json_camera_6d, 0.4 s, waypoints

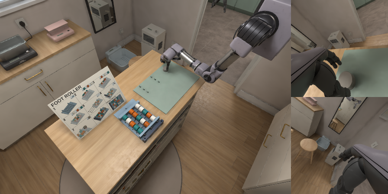R 613 -742 1314, 0 58 81, -68 -60 43, 96, tips 15 -12 123, 26 105 124, 5 106 125, -16 106 122, -40 102 103. L 178 -269 1332, 0 59 81, 4 81 -59, 66, tips 15 -6 124, 24 -88 125, 5 -88 125, -11 -40 66, -27 -38 60. Base. Camera 1837, 0 -58 -81
{"right": {"position": [0.613, -0.742, 1.314], "rotation": [-0.732, 0.554, -0.397, -0.681, -0.595, 0.426], "gripper": 0.096, "thumb": [0.015, -0.012, 0.123], "index": [0.026, 0.105, 0.124], "middle": [0.005, 0.106, 0.125], "ring": [-0.016, 0.106, 0.122], "little": [-0.040, 0.102, 0.103]}, "left": {"position": [0.178, -0.269, 1.332], "rotation": [0.999, -0.037, 0.025, 0.045, 0.808, -0.587], "gripper": 0.066, "thumb": [0.015, -0.006, 0.124], "index": [0.024, -0.088, 0.125], "middle": [0.005, -0.088, 0.125], "ring": [-0.011, -0.040, 0.066], "little": [-0.027, -0.038, 0.060]}, "base": [0.000, 0.000, 0.000]}

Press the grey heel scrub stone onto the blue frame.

{"right": {"position": [0.613, -0.742, 1.314], "rotation": [-0.732, 0.554, -0.397, -0.681, -0.595, 0.426], "gripper": 0.096, "thumb": [0.015, -0.012, 0.123], "index": [0.026, 0.105, 0.124], "middle": [0.005, 0.106, 0.125], "ring": [-0.016, 0.106, 0.122], "little": [-0.040, 0.102, 0.103]}, "left": {"position": [0.176, -0.250, 1.358], "rotation": [0.999, -0.036, 0.026, 0.045, 0.809, -0.586], "gripper": 0.066, "thumb": [0.015, -0.006, 0.124], "index": [0.025, -0.088, 0.125], "middle": [0.005, -0.087, 0.125], "ring": [-0.012, -0.041, 0.065], "little": [-0.027, -0.038, 0.060]}, "base": [0.000, 0.000, 0.000]}
